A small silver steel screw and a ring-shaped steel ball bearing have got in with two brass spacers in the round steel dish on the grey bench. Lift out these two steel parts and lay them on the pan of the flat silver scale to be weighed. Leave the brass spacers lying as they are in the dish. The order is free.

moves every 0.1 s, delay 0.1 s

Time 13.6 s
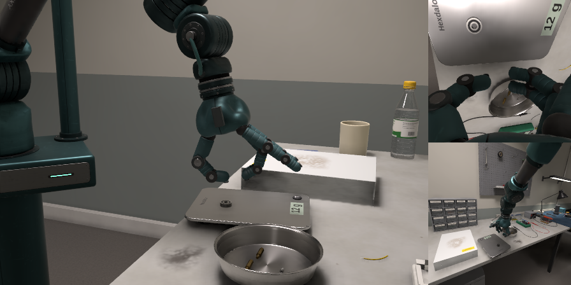C513 R510555424524596487597475493022t500479628i535601631m512519631r488519631l465603629

R510497467491485499500
R511499466492483502500
R511500466495483505500
R511500466497484508500
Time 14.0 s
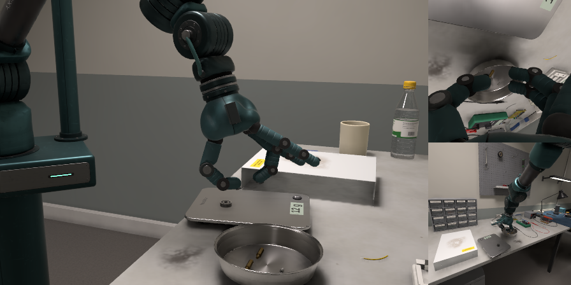C513 R515553410530594481595474518021t500479628i535601631m512519631r488519631l465603629

R511501468501486511500
R511502469504488513500
R511502470506489514500
R511502472506491513500
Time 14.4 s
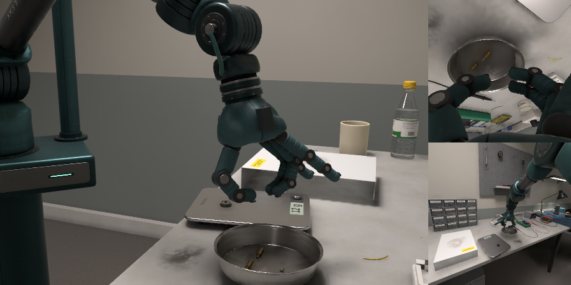C513 R519553397519597487592487538021t500479628i535601631m512519631r488519631l465603629

R510505474506493511500
R509506476505495509500
R507509478504496507500
R505511484503498504500
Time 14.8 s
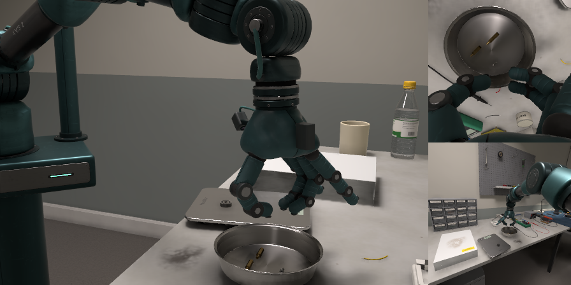C513 R523555386503600497588498547021t500479628i535601631m512519631r488519631l465603629

R503512489
R502506495
hold
hold
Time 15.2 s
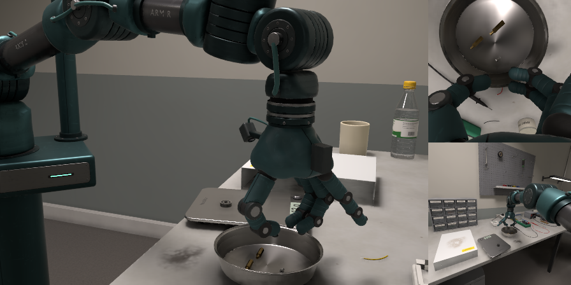C513 R524559381500600500587500549021t500479628i535601631m512519631r488519631l465603629

hold
R499510502500502500500t500503500i500502498m500496500r500496500
R497520504500504500500t500505500m500495500r500494500
R497526503500504500500m500495500
R499524501t500504500m500496500
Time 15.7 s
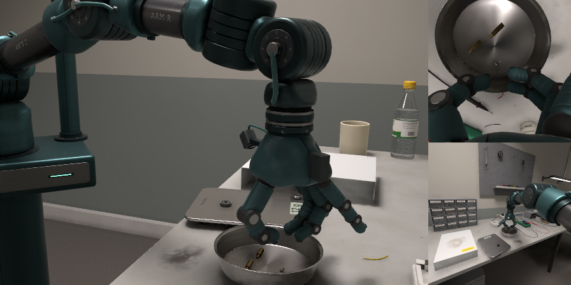C513 R523563382500600500589500546017t500481628i535601631m512516631r488517631l465603629

R500521500500501500500t500500499i500502498m500498499r500498499
R500515500t500503498i500499500m500496498r500496498l500498502
R500509500t500501500i500502498m500499500r500499500l500499500
R500507500t500501499m500498499r500498499
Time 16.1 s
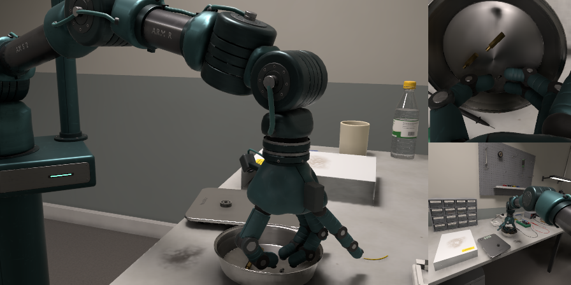C513 R523571382500600500590500544011t500484628i535599632m512513630r488513630l465603629

Rt500504498i500502499m500497499r500497499l500497502
Rt500501500i500504496m500501500r500501500l500504496
Rl500504496
Rm500502501l500508493
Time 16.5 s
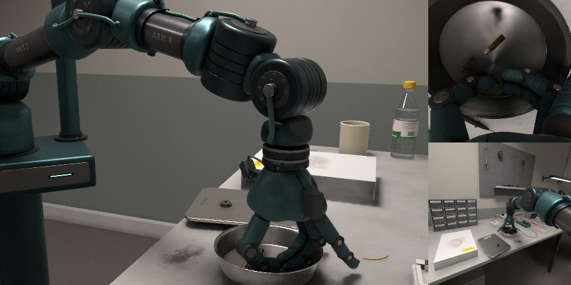C513 R523573382500600500590500544006t500486627i535599632m512510629r488510630l465597634

hold
Rt500503501m500497501r500497501l500504496
Rt500505501m500496501r500496501
Rm500495500r500495500
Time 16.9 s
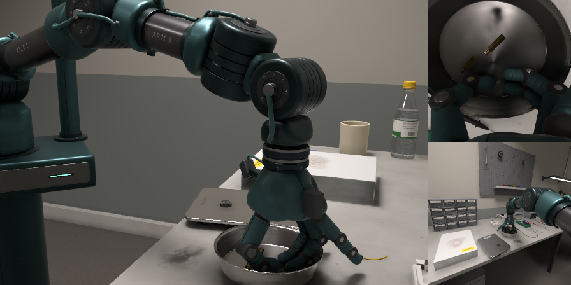C513 R523573382500600500590500545008t500486628i535602629m512512630r488512630l465603629

Rt500505500m500495500r500495500
Rt500504500m500495500r500495500
Rt500504500
Rt500501499i500500501m500499499r500499499l500499501
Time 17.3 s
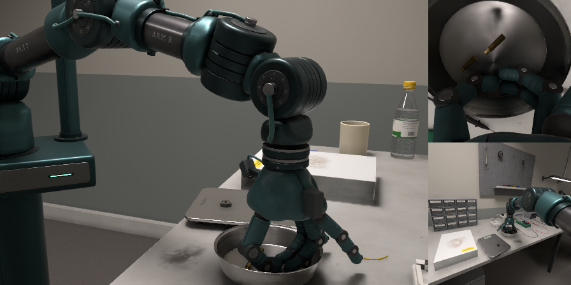C513 R523573382500600500590500544000t500491628i535602629m512506631r488506631l465603629

Rt500503498i500497503m500498498r500498498l500496503
Ri500494505m500498499r500498499l500494505
Ri500494505l500494505
Ri500494505l500494505
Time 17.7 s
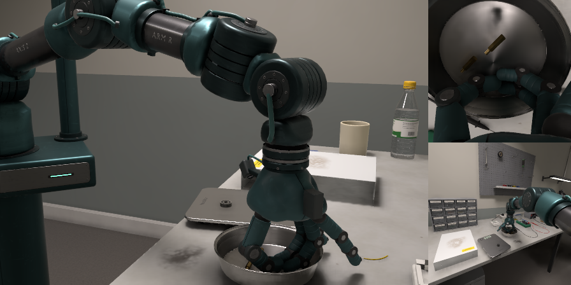C513 R523573382500600500590500545000t500493627i535600631m512504630r488504630l465600631

Ri500494505l500494505
Ri500493505l500493505
Ri500493505l500493504
R500498500l500493504
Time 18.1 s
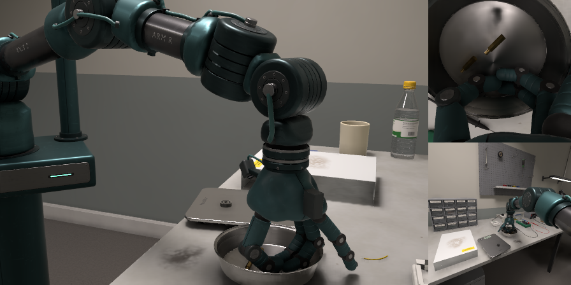C513 R523573382500600500590500545000t500493628i535593637m512504630r488504630l465593637

R500496500i500496503l500493504
R500492500i500497502m500498499r500498499
R500489500i500499501l500496503
R500484500i500501499
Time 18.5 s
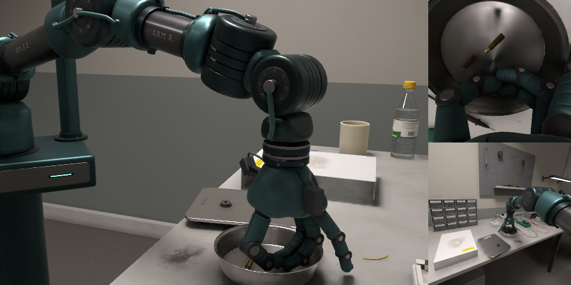C513 R523572382500600500590500544000t500493628i535589640m512504630r488504630l465585642

R500480499i500501499l500498501
R500475499i500502499l500499500
R500476500
R500484501
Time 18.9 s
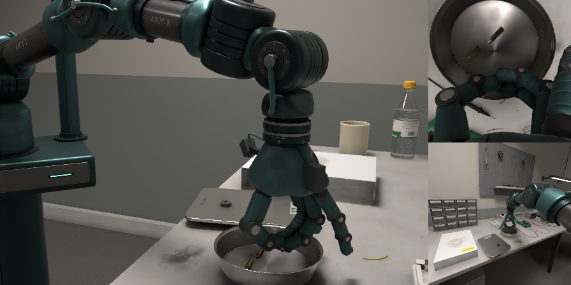C513 R523564382500600500590500545000t500493628i535586642m512503630r488503630l465582643

hold
hold
hold
R498492508498499497500
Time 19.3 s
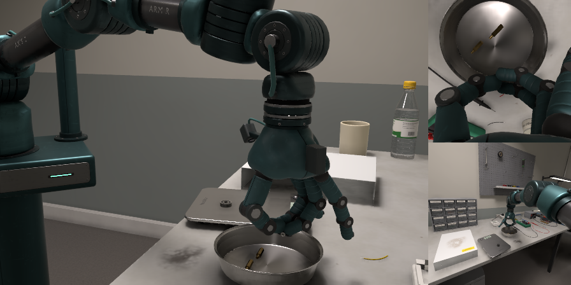C513 R523559382500600500590500545000t500493628i535589640m512503630r488503630l465582643

R497485518496498494500
R495483525494497491500
R494492526493495490500
R493494527491494488500
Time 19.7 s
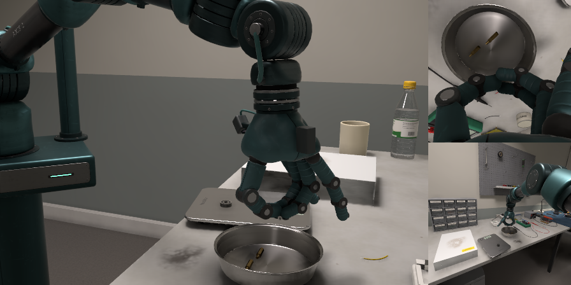C513 R522555388507600495588496547000t500493628i535589640m512503630r488503630l465582643

R493496530490492487500
R492496534490490489500
R491498539491487493500
R491499543494485497500
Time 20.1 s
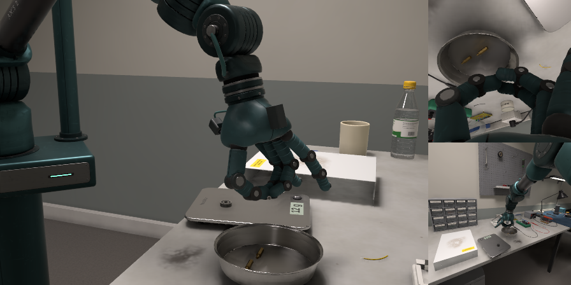C513 R520553400525595483581489557000t500493628i535589640m512503630r488503630l465582643

R491502543498484502500
R493505539504484507500
R495509534509486510500
R496513528512489511500
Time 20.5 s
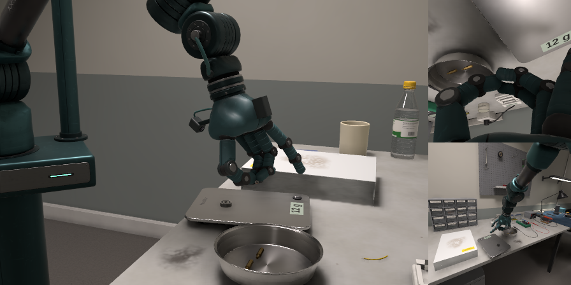C513 R516554418528595486566492574000t500493628i535589640m512503630r488503630l465582643

R496518526514491511500
R496521523514492510500
R497526520512494508500
R498527515508497505500
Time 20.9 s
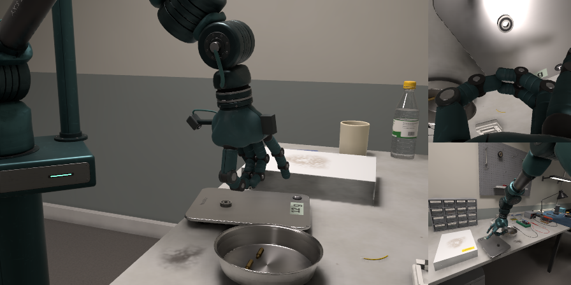C513 R514561429514599507557487581000t500493628i535589640m512503630r488503630l465582643

R499522509
R499515504
R499510501
R500507500
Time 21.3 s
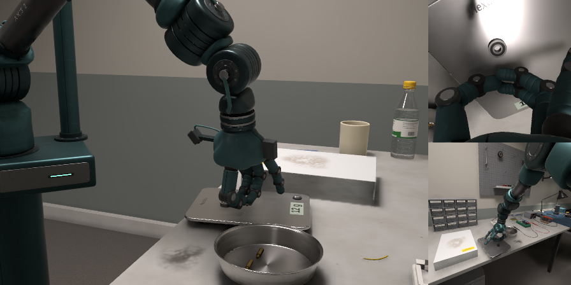C513 R514570434509599514555484582000t500493628i535589640m512503630r488503630l465582643

R500503500
hold
hold
Rt500501500i500501499m500499500r500499500
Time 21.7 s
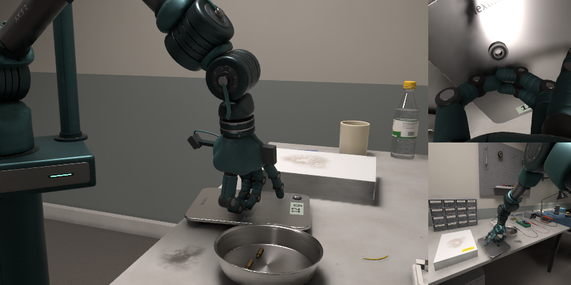C513 R514571434509599514555483582000t500493628i535589640m512503630r488503630l465582643

Rt500500501i500501500m500499500r500499500
Rt500499500m500501500r500501500
Ri500501499
Rt500498500m500502500r500502500
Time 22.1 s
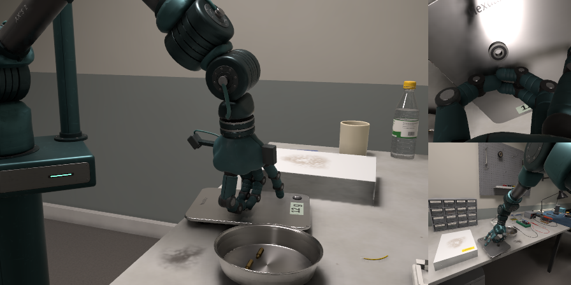C513 R514571434509599514555483582000t500492628i535589640m512504630r488504630l465582643

Rt500497500i500502499m500504500r500504500l500504498
Rt500493500i500508494m500507500r500508500l500511493
Rt500492500i500510493m500509500r500509500l500515490
Rt500494500i500506496l500514490
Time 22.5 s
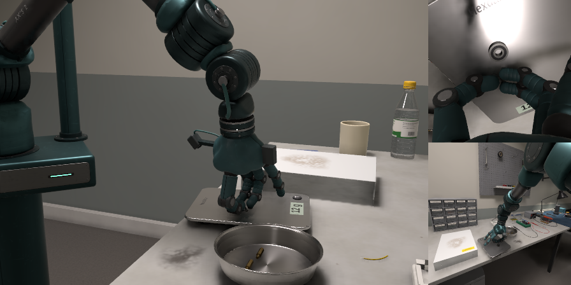C513 R514571434509599514555483582002t500489628i535593637m512509630r488509630l465588640

Rl500511492
Ri500504496l500506496
Ri500506495l500504497
hold
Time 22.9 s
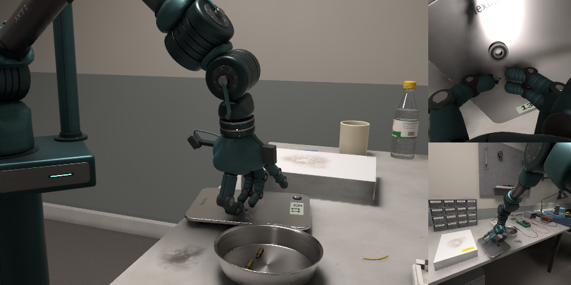C513 R514571434509599514555483582011t500484628i535598633m512514630r488514630l465602630

hold
R500494500t500498500m500502500r500502500l500501499
R499487500t500494500m500505500r500505500l500502498
R498476501499500499500t500491501m500508500r500508500
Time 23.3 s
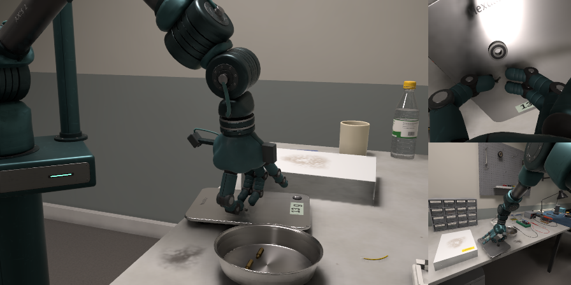C513 R514570434509599514555483582013t500484628i535603629m512515630r488515630l465601631

R497467502497500498500t500488501m500511500r500511500
R493457504494500495500t500487501m500512500r500512500l500503497
R488452506490501491500t500486502m500512502r500512502
R484453508487501489500t500486507m500512507r500512507
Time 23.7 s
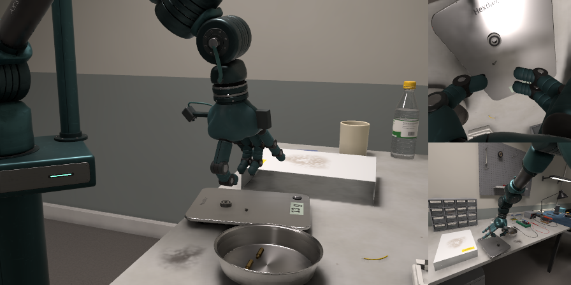C513 R511555435515599508554486583035t500473628i535603629m512527630r488527630l465601631

R482457510486501489500t500489507
R478460512487501489500m500506505r500506505
R476462512489502490500
R477468511492501494500m500501501r500501501
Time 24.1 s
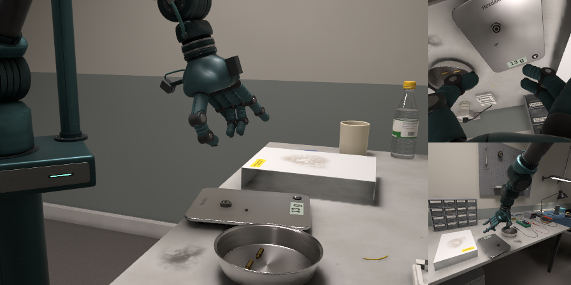C513 R503537439531594489554493584057t500462634i535603629m512537637r488537637l465601631

R483478509496500498500
R491489505499500499500
R497496501
hold
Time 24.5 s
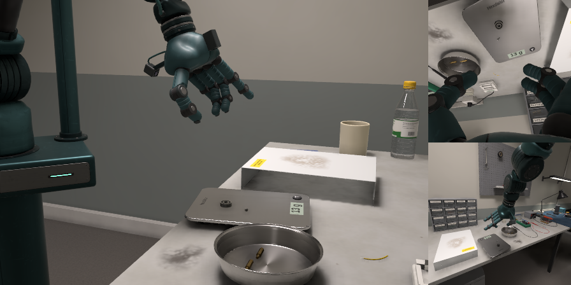C513 R498529442535592483555495584059t500460636i535603629m512538638r488538638l465601631

R500500500
hold
hold
hold
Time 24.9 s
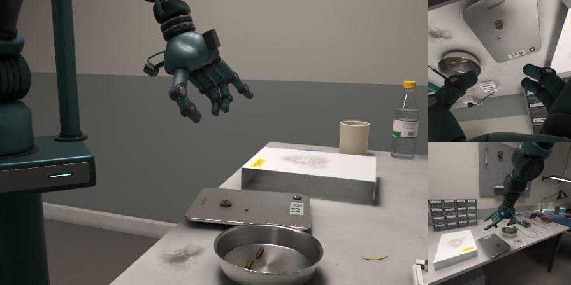C513 R498529442535592483555495584059t500461636i535603629m512538638r488538638l465601631

hold
hold
hold
hold
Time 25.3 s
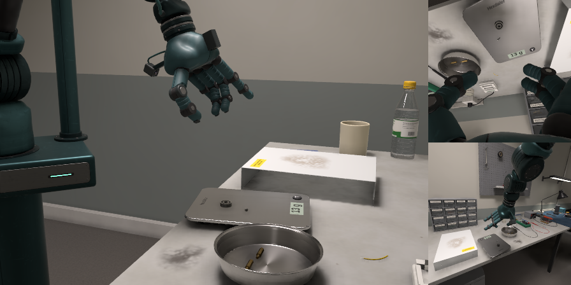C513 R498529442535592484555495584059t500461636i535603629m512538638r488538638l465601631

done
